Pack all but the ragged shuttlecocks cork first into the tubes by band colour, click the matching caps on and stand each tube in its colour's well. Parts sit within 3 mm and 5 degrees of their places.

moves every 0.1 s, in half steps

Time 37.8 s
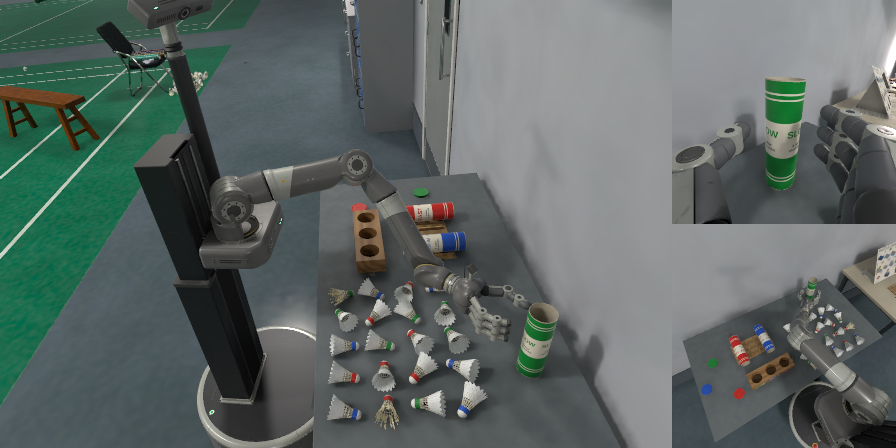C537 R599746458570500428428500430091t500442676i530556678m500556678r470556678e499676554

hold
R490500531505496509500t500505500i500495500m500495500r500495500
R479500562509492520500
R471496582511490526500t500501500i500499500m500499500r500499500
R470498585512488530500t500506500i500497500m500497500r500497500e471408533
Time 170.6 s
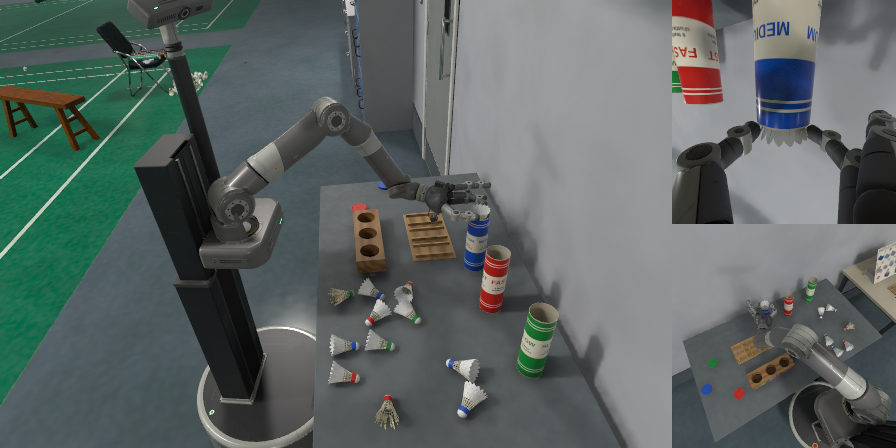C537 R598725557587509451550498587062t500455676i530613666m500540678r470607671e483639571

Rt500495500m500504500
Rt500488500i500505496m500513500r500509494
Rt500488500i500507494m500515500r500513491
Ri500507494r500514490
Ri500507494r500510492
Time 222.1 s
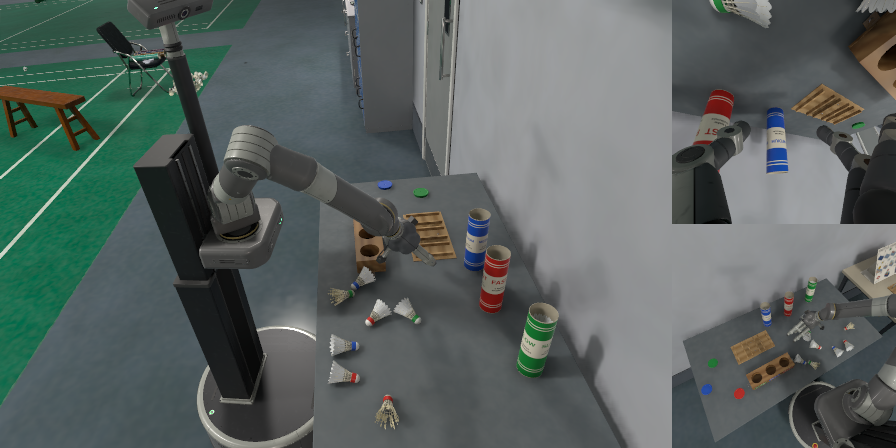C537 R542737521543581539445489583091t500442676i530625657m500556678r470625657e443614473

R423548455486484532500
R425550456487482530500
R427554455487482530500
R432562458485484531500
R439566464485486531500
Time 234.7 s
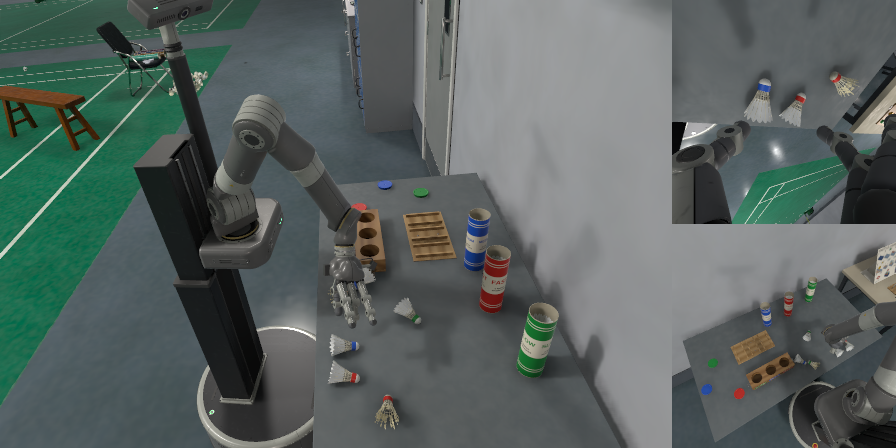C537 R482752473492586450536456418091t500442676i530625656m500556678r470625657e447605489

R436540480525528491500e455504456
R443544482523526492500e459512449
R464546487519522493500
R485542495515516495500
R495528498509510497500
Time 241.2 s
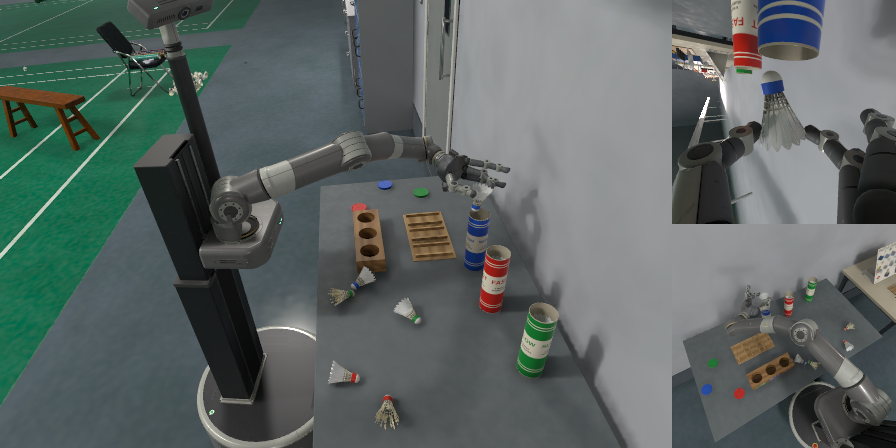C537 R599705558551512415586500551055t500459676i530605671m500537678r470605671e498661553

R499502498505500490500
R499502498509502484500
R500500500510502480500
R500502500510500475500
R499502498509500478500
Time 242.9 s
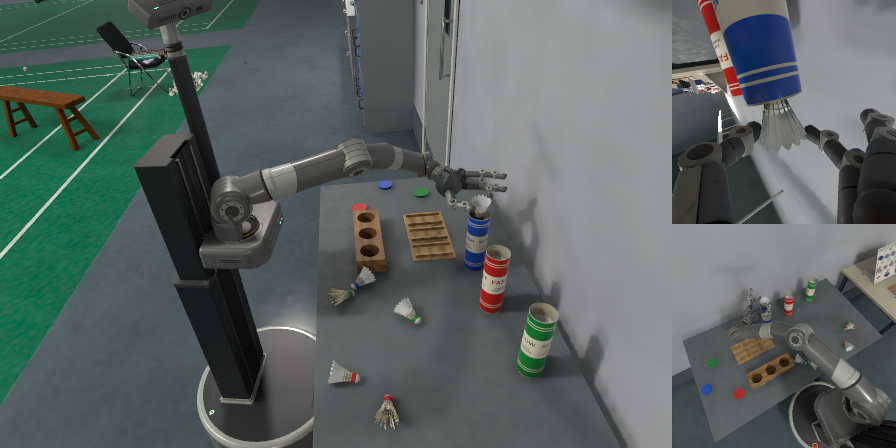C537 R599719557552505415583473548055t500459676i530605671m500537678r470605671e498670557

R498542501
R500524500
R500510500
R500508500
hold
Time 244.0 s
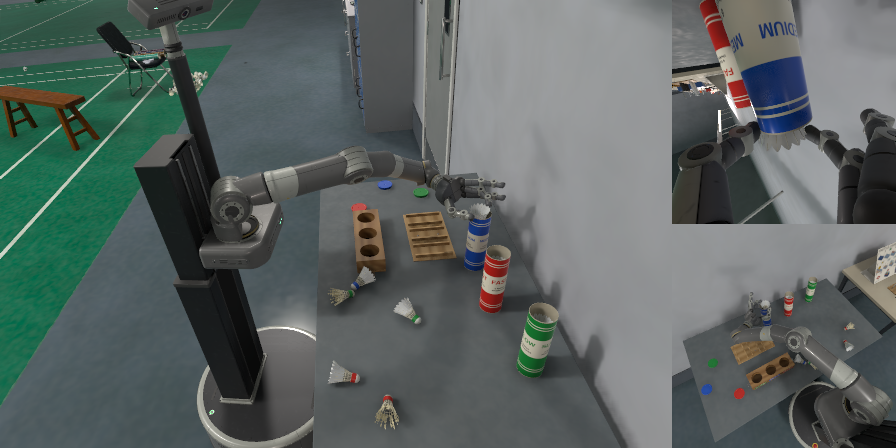C537 R599726557552505415583473549055t500459676i530605671m500537678r470605671e499675558

Rt500498500m500501500
Rt500497500m500503500
Rt500496500m500504500
Rt500492500i500505497m500509500r500505497
Rt500485500i500512492m500516500r500512493
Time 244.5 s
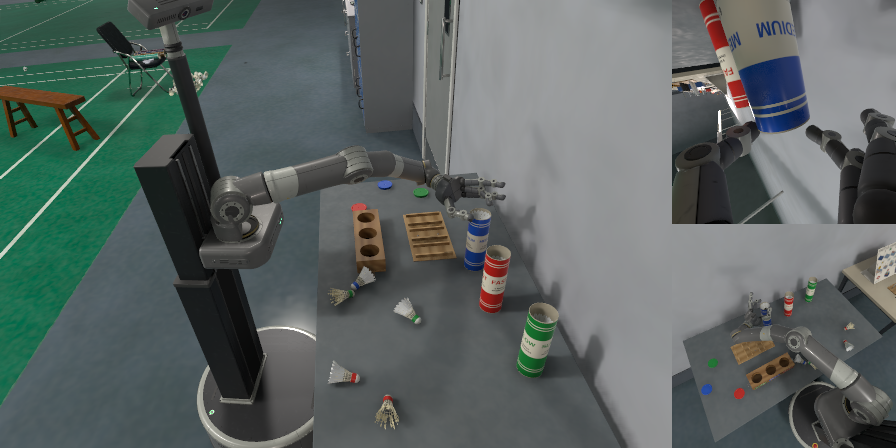C537 R599725557552505415583473549064t500454676i530606670m500542678r470606670e499675558

Rt500486500i500514490m500515500r500515490
Rt500491500i500513491r500512491
Ri500508493r500506494
Ri500505496
Rr500505496
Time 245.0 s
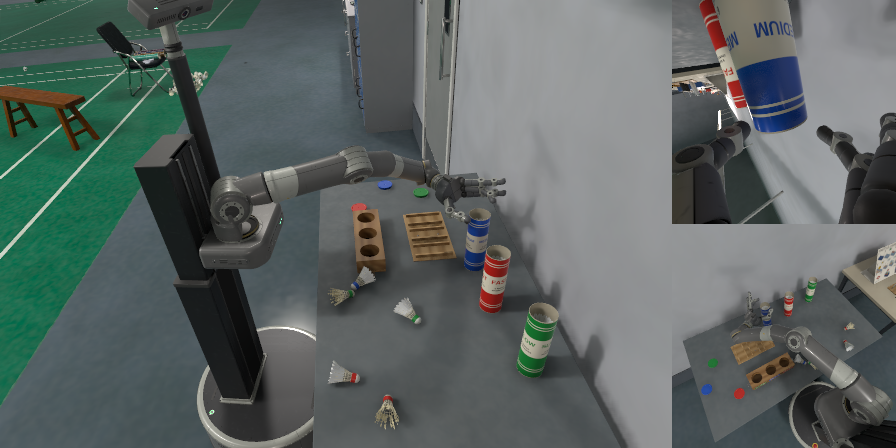C537 R599725557552505415583473549091t500442676i530623658m500556678r470618662e498675558

Rr500508493
hold
R500498500r500504496
R500496500
R499480498506498504500i500501499
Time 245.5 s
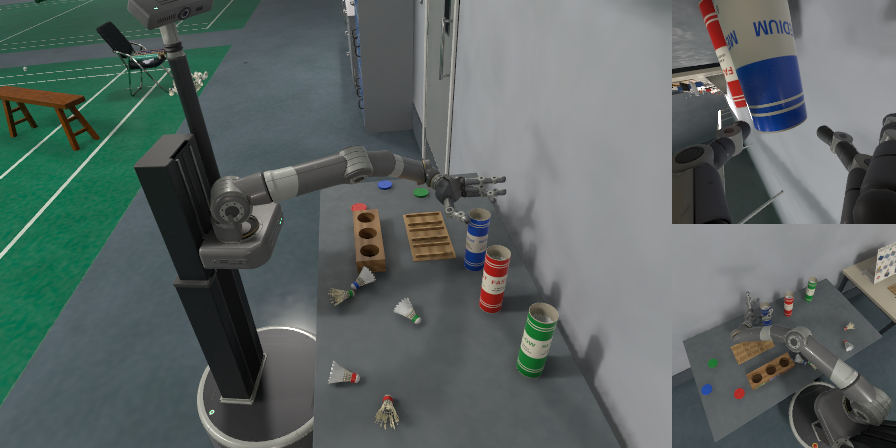C537 R599725557552505415583473549091t500442676i530624657m500556678r470625657e498675558

R497452497514494510500
R485438486520492514500
R463450473522492515500
R448468461522492515500
R434488451525492517500e475408399
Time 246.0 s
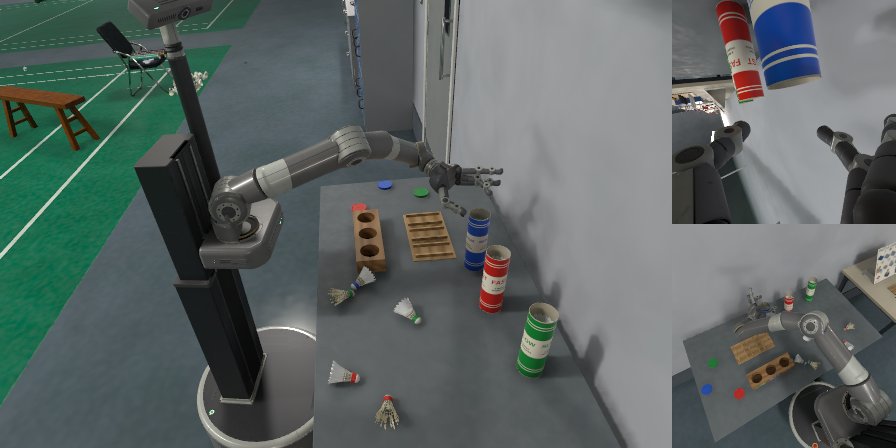C537 R592714552557526422582475551091t500442676i530625656m500556678r470625656e496648541

R423508444528492520500e467420389
R420524441529492522500e462432390
R420532441529492522500e458446392
R423538444529492522500e454458391
R427542443529492524500e450472388
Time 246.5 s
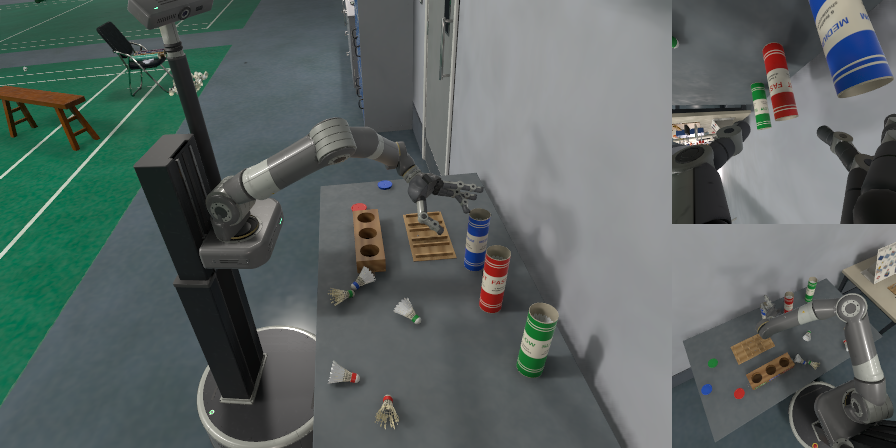C537 R570720537556555438581477553091t500442676i530625656m500556678r470625656e485631510

R427544443529492524500e446484388
R428548445531492521500e441494385
R430550446531490521500e438508384
R432554445529490522500e434518385
R432556445529490522500e429530387
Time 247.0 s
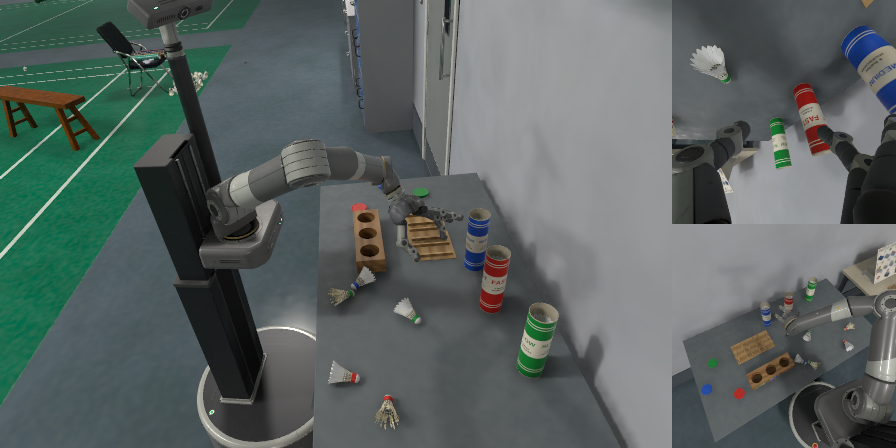C537 R551734523548579461581479555091t500442676i530625656m500556678r470625656e469630479

R433558447531490521500e423542389
R436560450531490521500e421554394
R439562452531490521500e420564403
R443568452531490521500e421572413
R447572457530490519500e428578428
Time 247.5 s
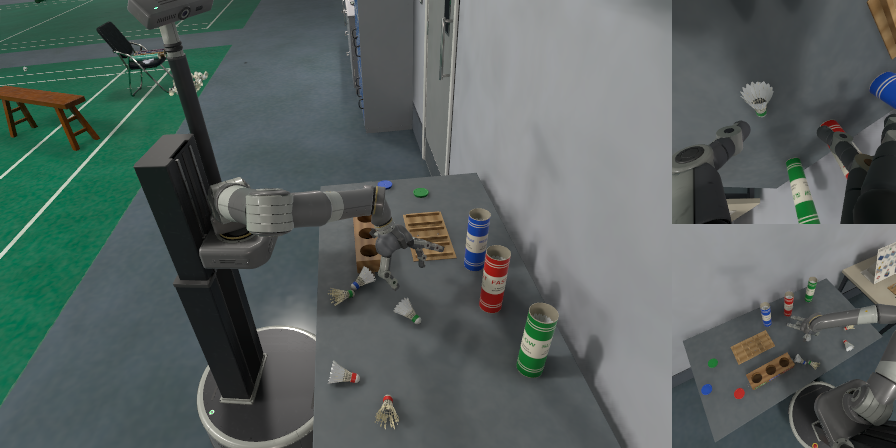C537 R533751510533594489579479558091t500442676i530625656m500556678r470625656e448645452

R464568470525492517500e452576449
R483560483520494514500e476566468
R495540493512496509500e492544484
R497518499505498502500
R497504499
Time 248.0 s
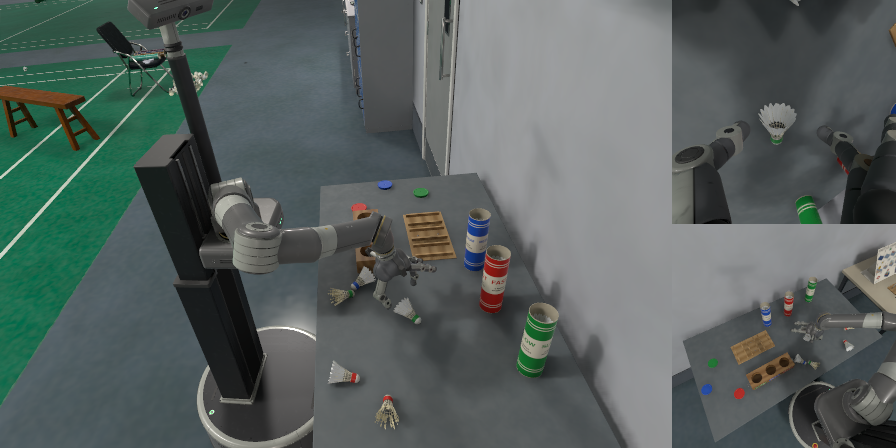C537 R527764506523597506578478559091t500442676i530625656m500556678r470625656e441659444

hold
hold
hold
R501528502t500503500m500497500
R501556502t500512500m500489500
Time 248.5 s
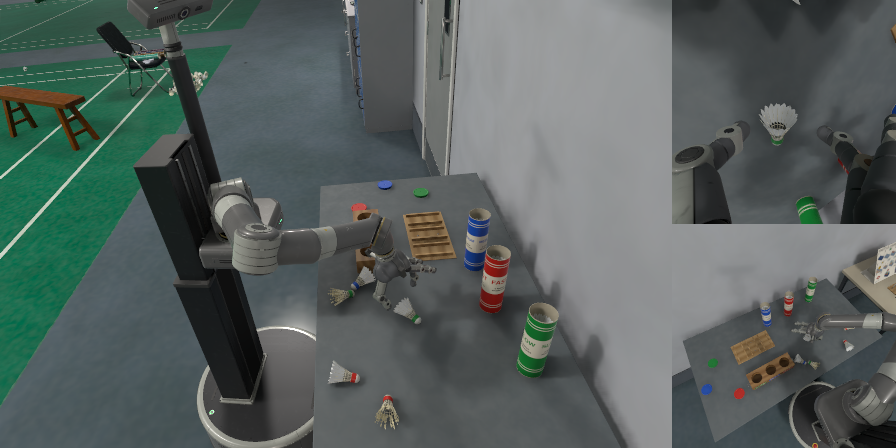C537 R527767506523597506578478559091t500442676i530625656m500556678r470625656e442661444

R501558502m500488500e517540500
R500544500498500501500t500512500m500488500e509536497
R498524501t500511500m500488500e503520497
R500506500500500500500t500511500m500488500e503502501
Rt500503500m500497500e500498500
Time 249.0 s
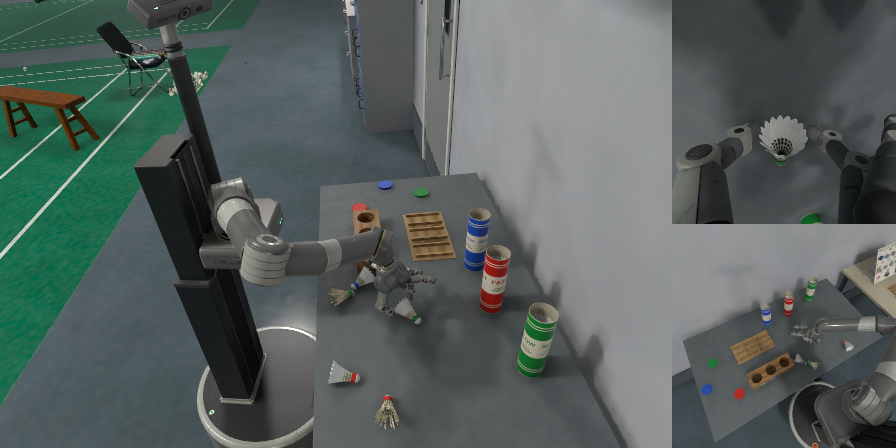C537 R527777506523597505578479559061t500457676i530625656m500541679r470625656e444667444

Ri500497503m500496499r500497503
R500500500t500501499i500493506m500494498r500493506
Rt500504499i500493506m500491498r500493506
Rt500505499i500493506m500493499r500492506
Ri500492506r500492506
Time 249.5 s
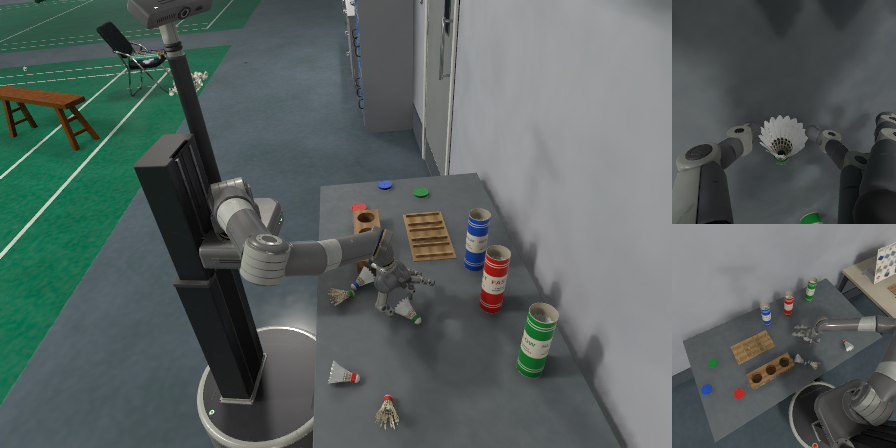C537 R527777506523597505578479559060t500456676i530618662m500540678r470618663e444668444

Rr500492506
Ri500497502r500492505
R500494500i500497502r500494504
R500466500504504499500i500496502r500495503
R501434497508510497500e471464495
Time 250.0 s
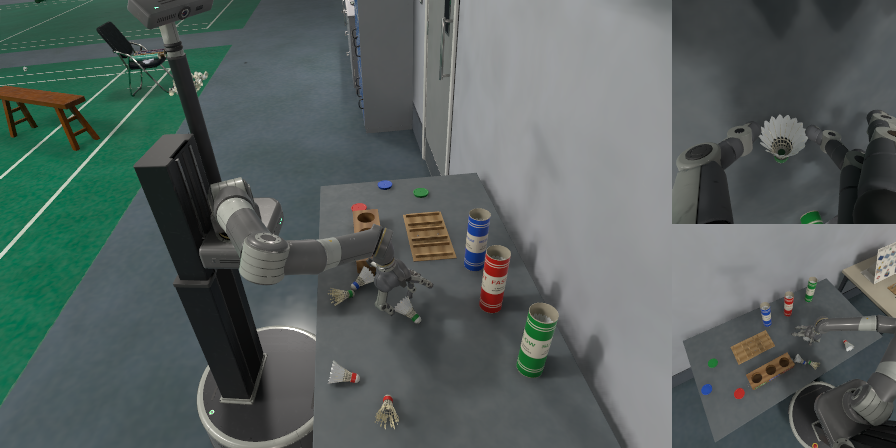C537 R528773506523597506578478558060t500457676i530610668m500540678r470607670e443665443

R509422488516516497500i500496502e456470490
R521426482524522496500i500497502e450482486
R531432474526526495500e455496486
R538438470526526495500e459504487
R541442467525526493500e466510488
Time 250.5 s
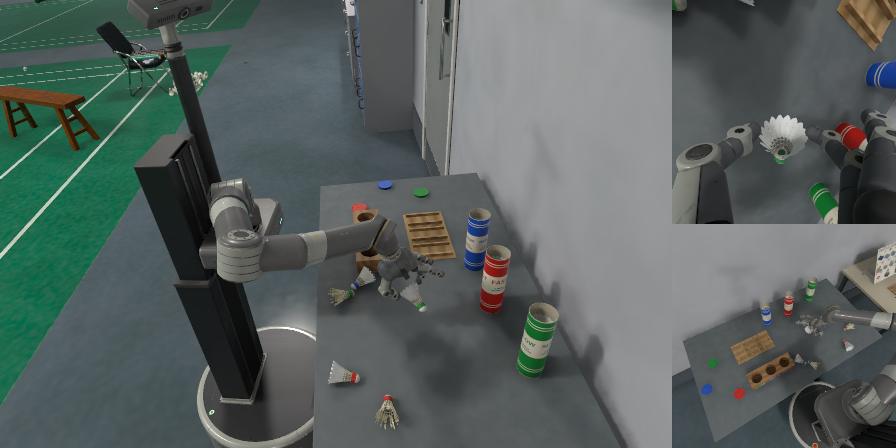C537 R534753501530593519587465535060t500457676i530606671m500540678r470606671e431661440

R544444463525526493500e471514489
R546448463526526495500e478518491
R548450462526526495500
R548452462525526493500
R548452460525528493500
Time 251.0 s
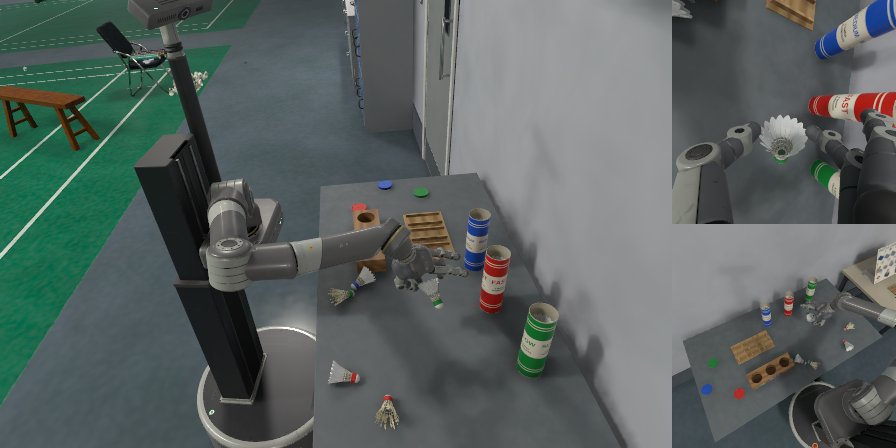C537 R547739491541585532590456502060t500457676i530606671m500540678r470606671e426665438

R549454459525528493500
R552456461525526493500
R552456461525526491500
R552458461525526491500
R552460461525526493500
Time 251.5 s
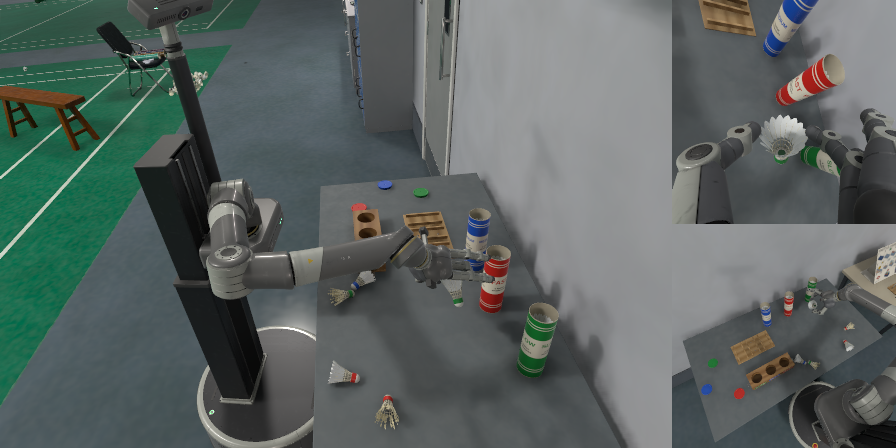C537 R562726480555574539583455469060t500457676i530606671m500540678r470606671e426670437

R551460459525526493500
R553460458523526494500
R553462458523528494500
R554462460525528491500
R554464460525526491500
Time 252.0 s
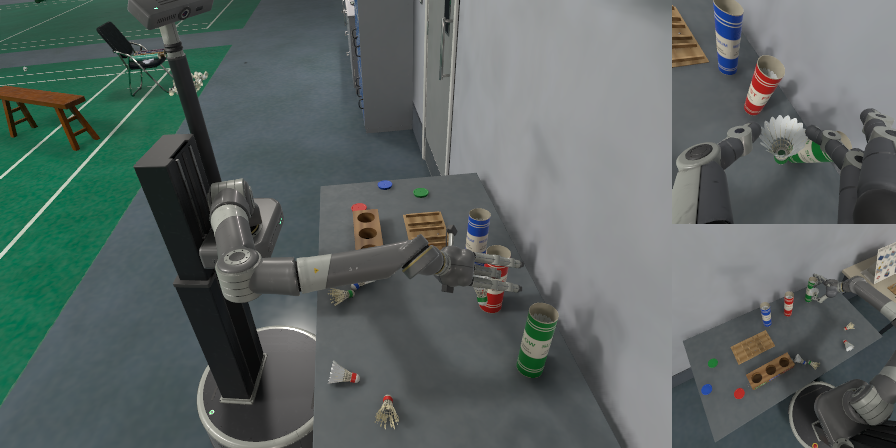C537 R577715469568561540570462439060t500457676i530606671m500540678r470606671e431673438

R555464457525526493500
R556466459525528493500
R555468457523528492500
R557468457523528492500
R559472456525528493500
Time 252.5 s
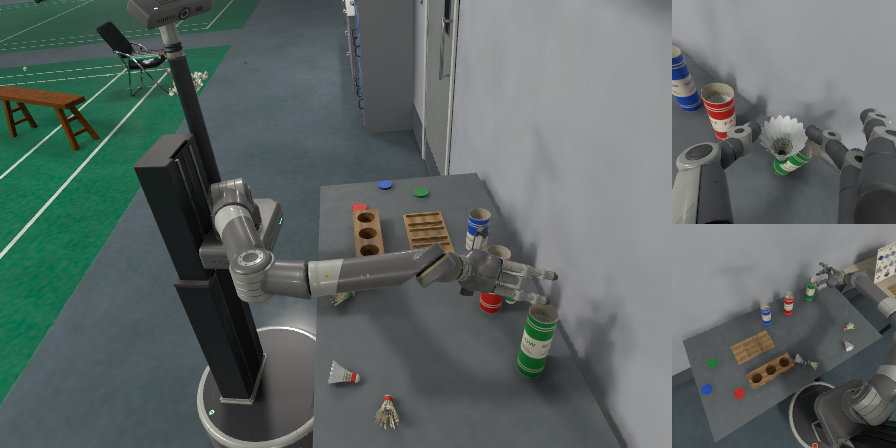C537 R593705457581548534549476416060t500457676i530606671m500540678r470606671e439676440

R559474458525528493500
R559480456523528492500
R556490459523526492500
R541512471519524493500e522508509
R524526483515520495500e510502503
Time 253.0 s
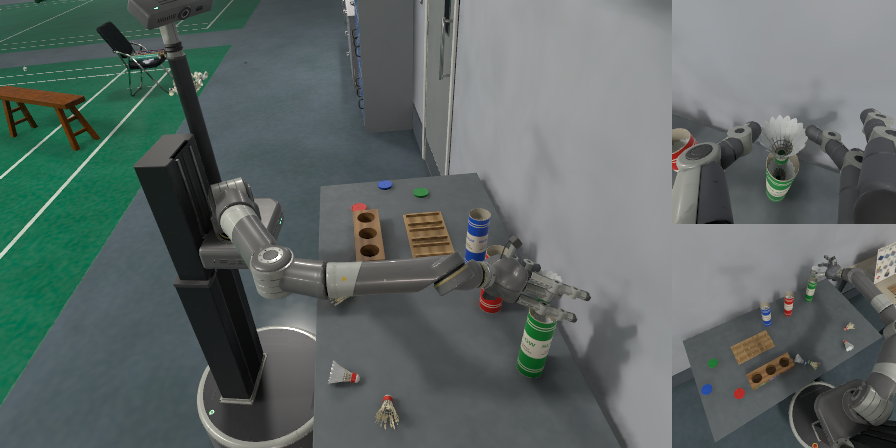C537 R608702446590537523527495404060t500457676i530606671m500540678r470606671e448678444

R509520495509512497500
R502512499
hold
hold
hold
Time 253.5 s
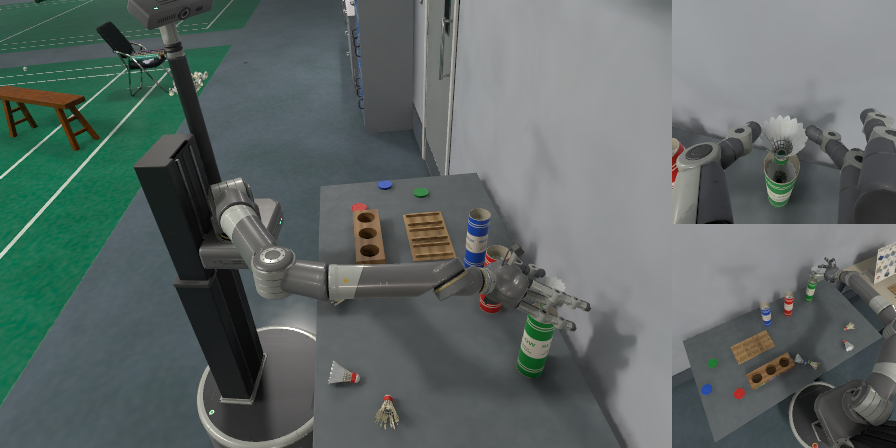C537 R609705445591535520522499402060t500457676i530606671m500540678r470606671e448678444

R502526499500502500500
R502554499
R502570499
R500568500
R500554500
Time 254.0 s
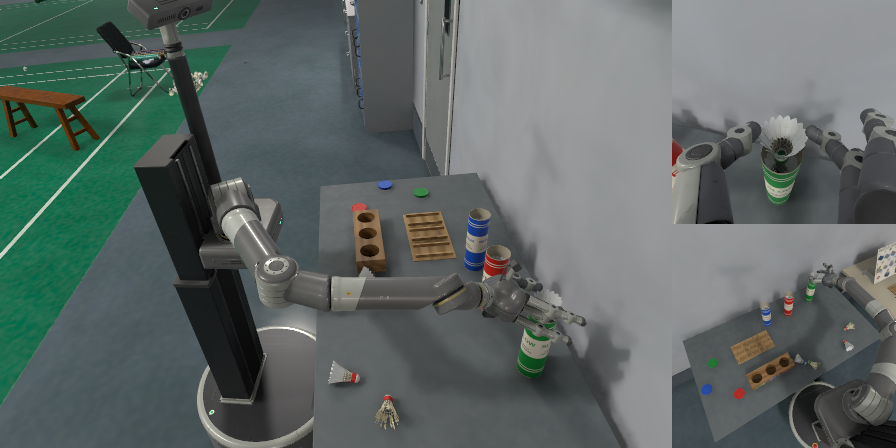C537 R610718444592535519521499402060t500457676i530606671m500540678r470606671e449687445

R501540502
R501526502
R498514501
hold
hold
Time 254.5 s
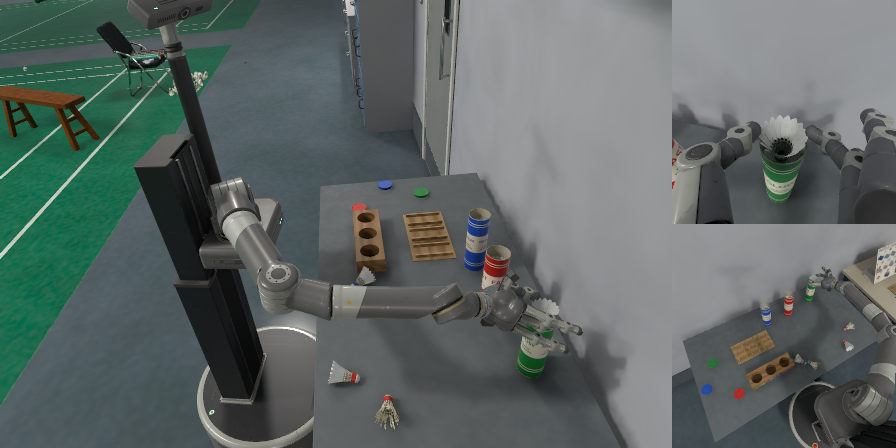C537 R610725445592535519521499402060t500457676i530606671m500540678r470606671e449692445

hold
R497500499
R494500496
hold
hold
hold
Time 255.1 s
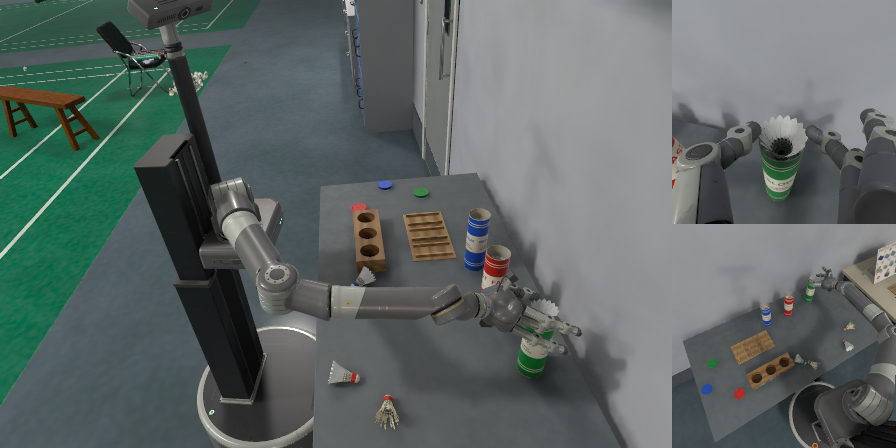C537 R609725444592535519521499402060t500457676i530606671m500540678r470606671e448692445

hold
Rt500503500m500495499
Rt500501500m500498500
R500498500t500499500m500501500
Rt500498500m500502500
Rt500496500m500503500
Rt500495500m500504500
Rt500488500i500509494m500512500r500509494
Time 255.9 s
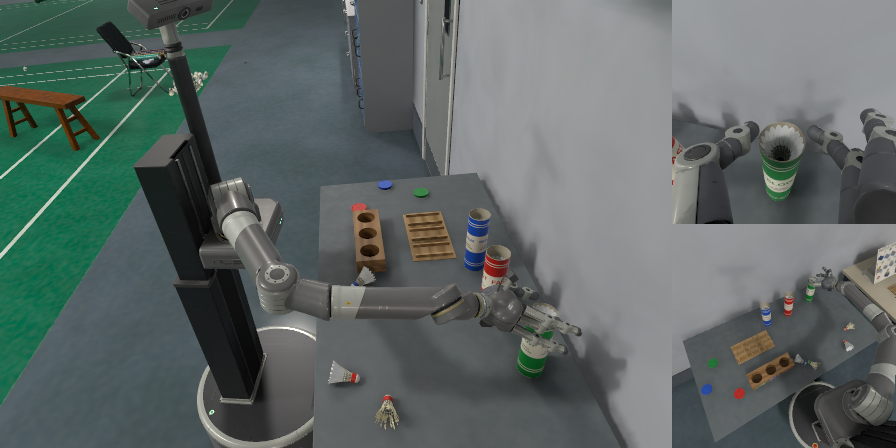C537 R609725444592535519521499402067t500453676i530606671m500543678r470606671e448692445

Rt500488500i500514490m500513500r500514491
Ri500515489r500514490
Ri500511492r500510492
Ri500507495r500506495
Rr500504496
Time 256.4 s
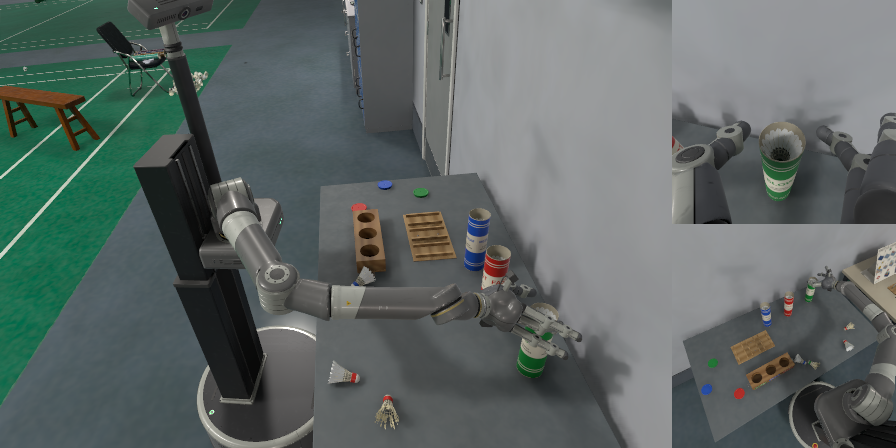C537 R609725444592535519521499402090t500442676i530623658m500556678r470622659e448692445

Ri500501499
Rr500501499
Ri500502498
R498498501i500503497
R498492501
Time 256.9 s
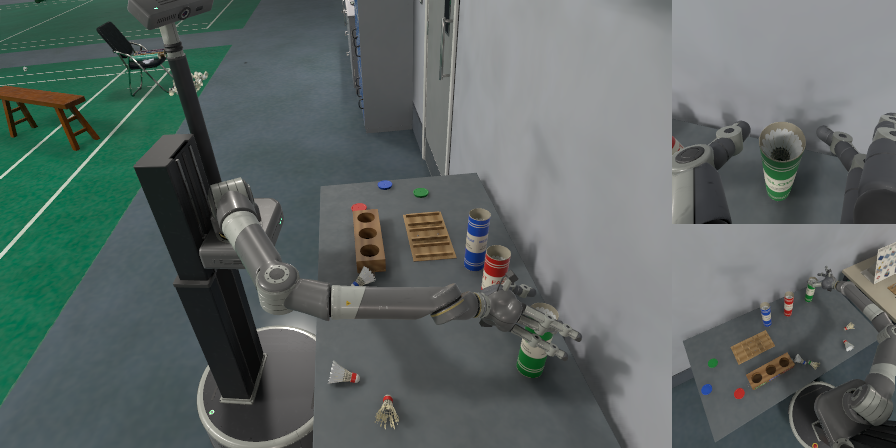C537 R609724444592535519521499402091t500442676i530622659m500556678r470625657e448692445

R492468501498502507500e500436494
R477448502497506516500e490386491
R443456501495508523500e464378487
R410486504495508527500e441378489
R397504502495508527500e440380498
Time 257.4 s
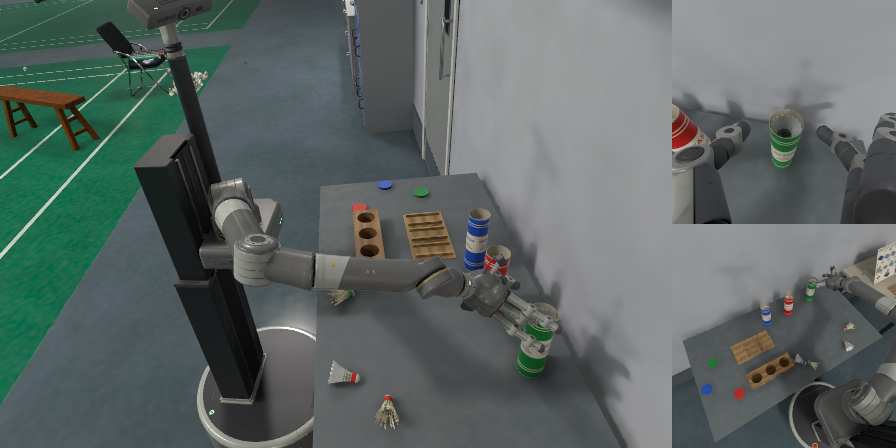C537 R594717444585551512515499401091t500442676i530622659m500556678r470625657e440666442

R395510503495508527500e444386509
R398518504495506529500e452396519
R398520504497506529500
R398522504497508529500
R400524505495508529500
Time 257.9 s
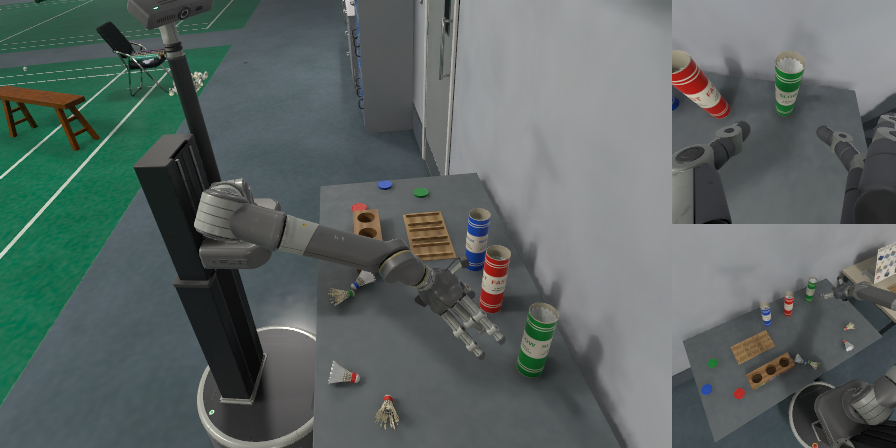C537 R565723444571571503506498400091t500442676i530622659m500556678r470625657e426637448

R403524506495506529500
R402526505495506529500
R400528505495506529500e481444536
R400530505497508529500e483448538
R405530506497508529500
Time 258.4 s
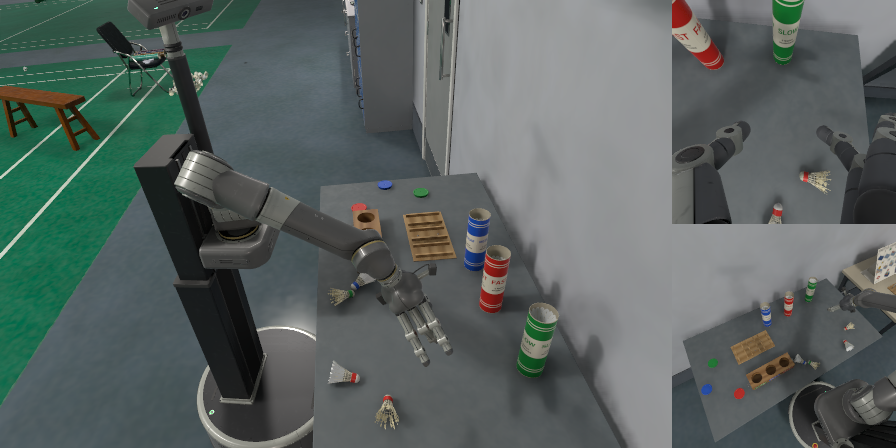C537 R537731445551586495499494400091t500442676i530622659m500556678r470625657e419620458

R404532504495506529500
R404532504495506529500
R405532506497508529500
R405534506497508529500
R405536506495508529500
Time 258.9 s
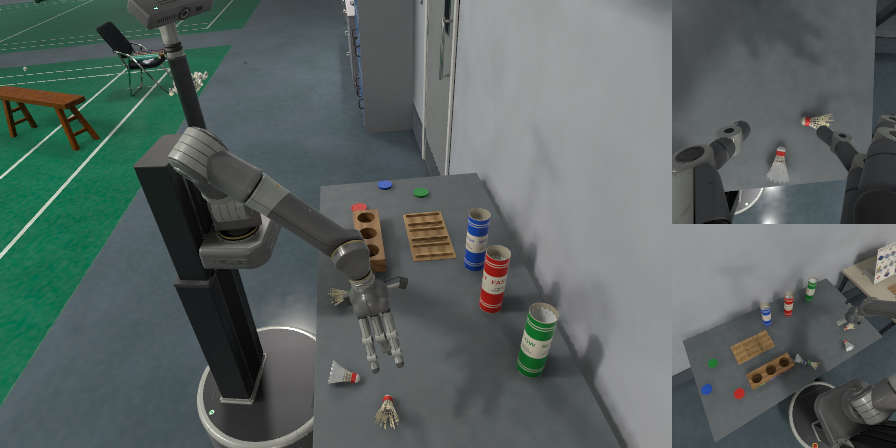C537 R509740445527596488493489401091t500442676i530622659m500556678r470625657e416610466

R406540505495508529500
R406540505497506529500
R408542503497506529500
R408546504495508529500
R413550505495508529500
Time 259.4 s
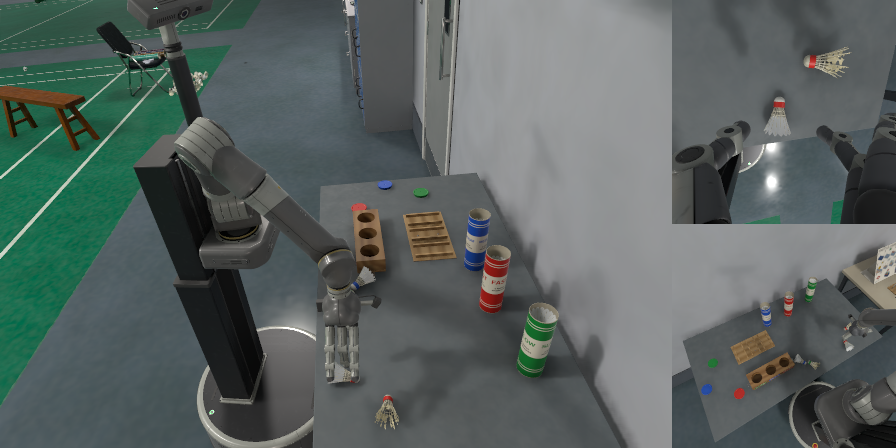C537 R482752446501599483489483402091t500442676i530622659m500556678r470625657e420607470

R421554504497508527500
R446558502498506524500
R472556504496504520500
R491538503
R499516503498500505500
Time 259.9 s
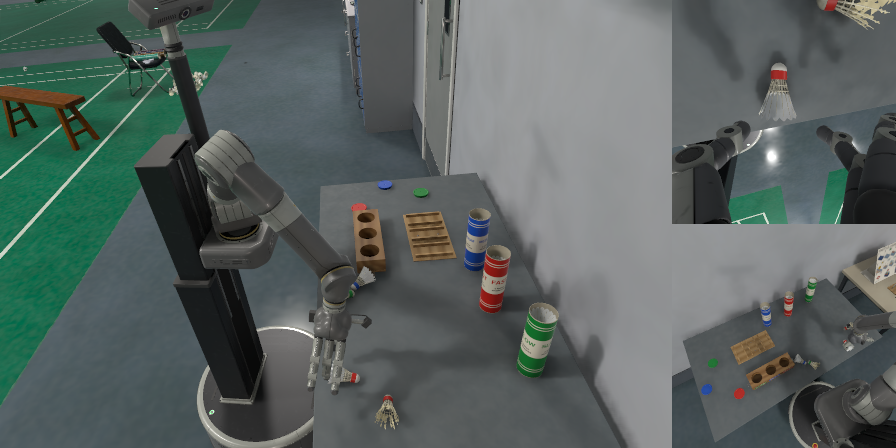C537 R471764446484597481487479403091t500442676i530622659m500556678r470625657e429614466

hold
hold
hold
R500500500
R500506500t500504500i500502498m500496500
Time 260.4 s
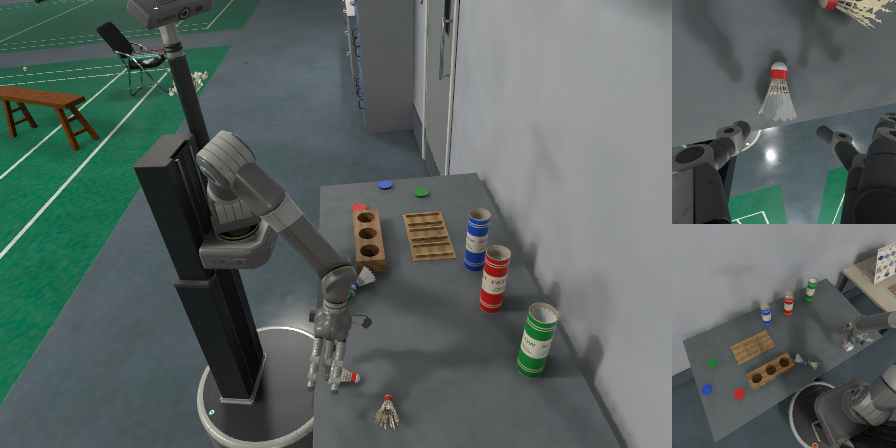C537 R471765446483597480487478403091t500442676i530622659m500556678r470625657e430614466

R500530500t500512500m500488500
R500552500503500501500
R500556500t500512500i500503497m500488500
R498544501t500511500m500488500
R499524503t500512500m500488500
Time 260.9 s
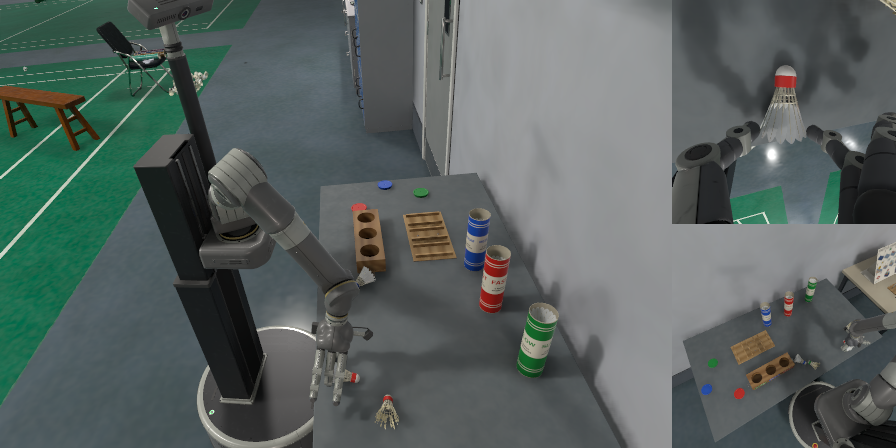C537 R471777446482597482488479403060t500456676i530621660m500540679r470625657e436622461

Rt500503500m500497500
Ri500502498m500496498r500498502
Rt500501499i500499501m500494498r500493506
Rt500504499i500497503m500491498
Rt500505499i500496503m500493499r500492506
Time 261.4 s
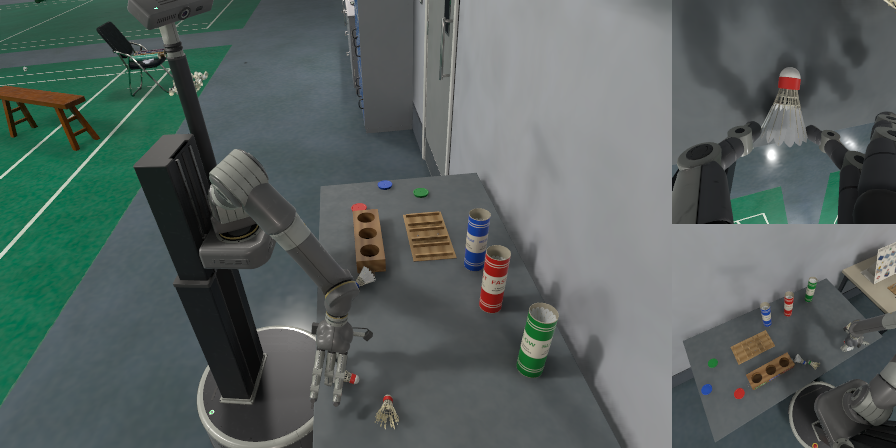C537 R471777446483597481488479403058t500457676i530618663m500538678r470619662e436623460

Ri500496503r500492506
Ri500497502r500492506
Ri500496503r500492505
hold
R500494500i500496503
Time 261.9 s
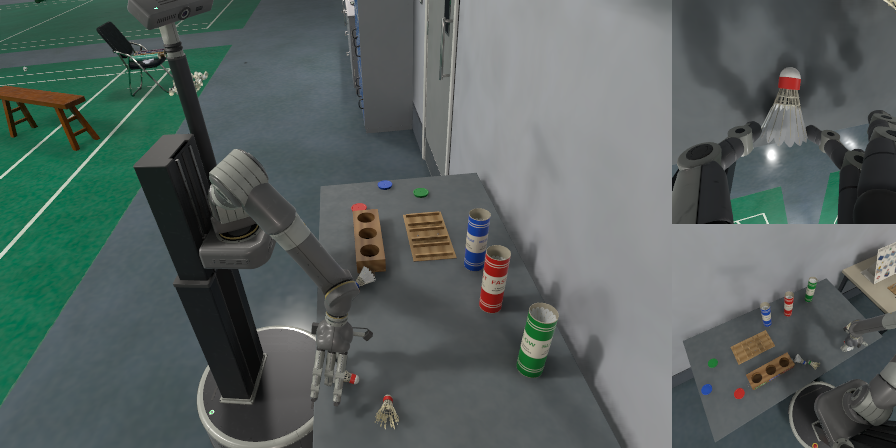C537 R471777446483597481488479403058t500457676i530612667m500538678r470607670e436623460

R502466499496496501500r500498501
R506436504493492505500
R524430515488484508500
R547438524486476513500
R559448528483472517500e547482545
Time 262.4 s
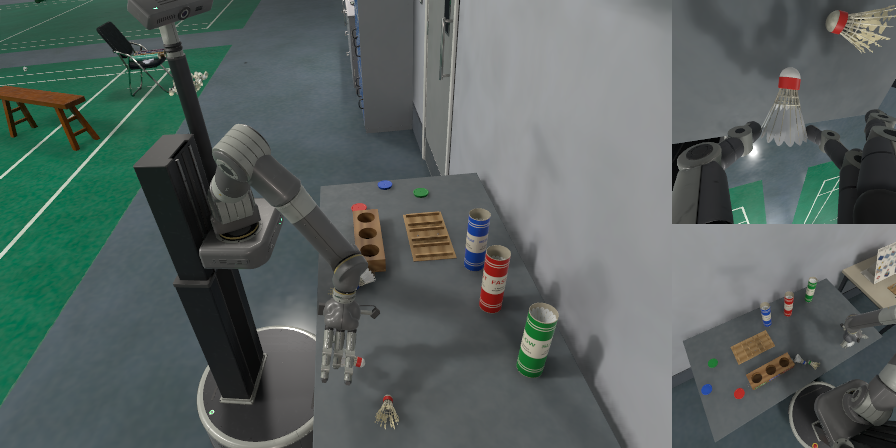C537 R478761449480593469504469405058t500457676i530610669m500538678r470606670e438613471

R562452531480472515500e551490542
R564456533480472515500
R564458533482472515500
R564460533482472515500
R564460533480472515500
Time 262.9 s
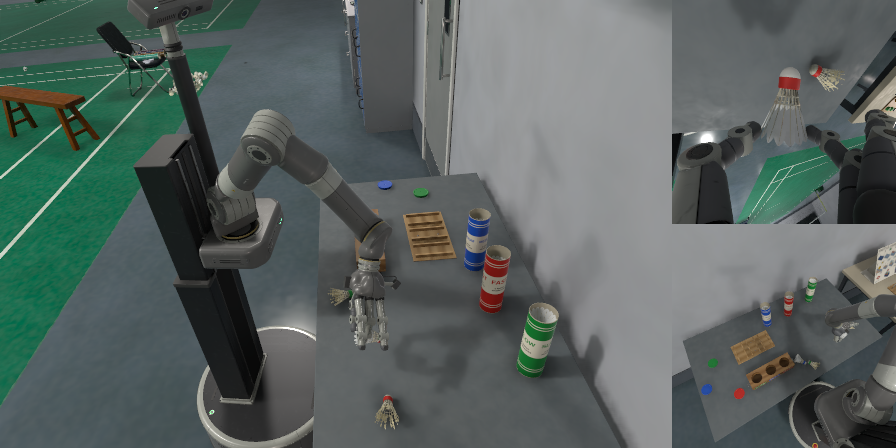C537 R495748458479582447533455417058t500457676i530610669m500538678r470606670e452611483

R565462534480472515500
R566462532481472513500
R564462533481472513500
R564464533480472515500e540514535
R564466533480472515500
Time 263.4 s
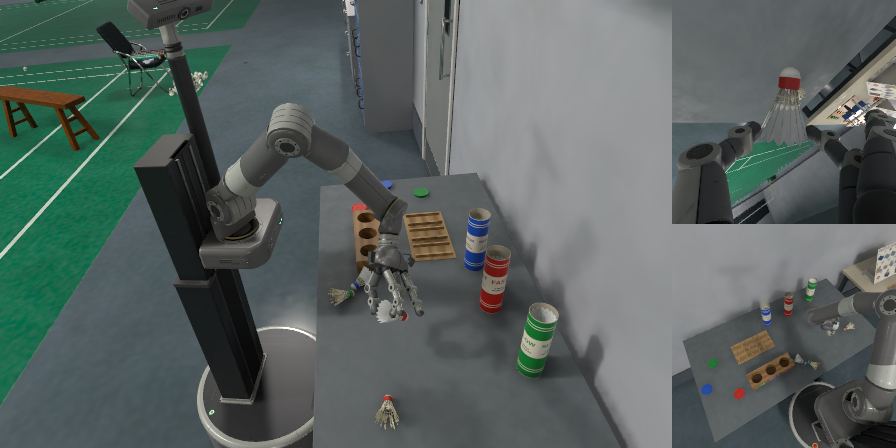C537 R514738467486568428560449439058t500457676i530610669m500538678r470606670e464613494

R564466533479472514500
R566464532481472513500
R566466532482472515500
R564468533480472515500
R564466533479472514500e529516528
